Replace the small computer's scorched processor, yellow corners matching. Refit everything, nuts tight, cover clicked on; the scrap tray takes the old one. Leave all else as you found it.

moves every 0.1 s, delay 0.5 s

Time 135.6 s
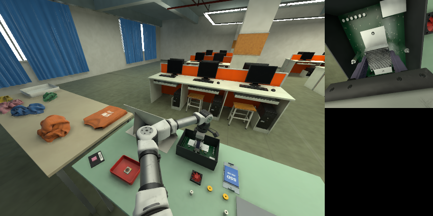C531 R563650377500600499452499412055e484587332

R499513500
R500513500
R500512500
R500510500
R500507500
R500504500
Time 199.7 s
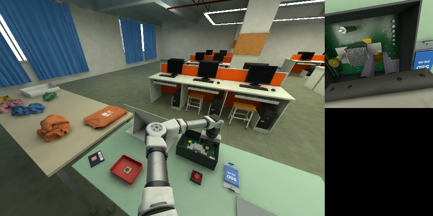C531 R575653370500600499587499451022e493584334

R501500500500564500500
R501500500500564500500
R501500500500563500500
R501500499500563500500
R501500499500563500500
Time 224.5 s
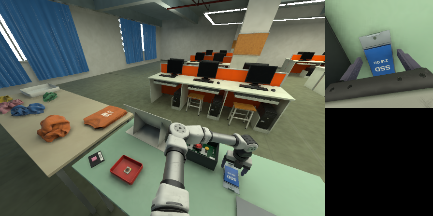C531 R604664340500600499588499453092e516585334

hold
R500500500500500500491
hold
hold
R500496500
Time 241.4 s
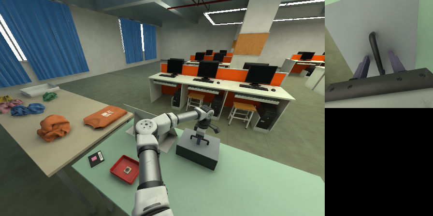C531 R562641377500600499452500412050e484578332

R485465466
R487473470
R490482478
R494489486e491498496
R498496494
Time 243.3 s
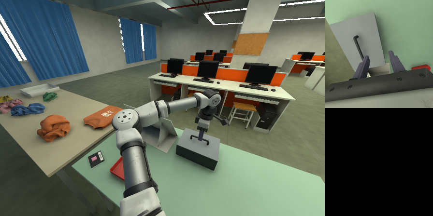C531 R554611357500600499452500412050e470562325

done
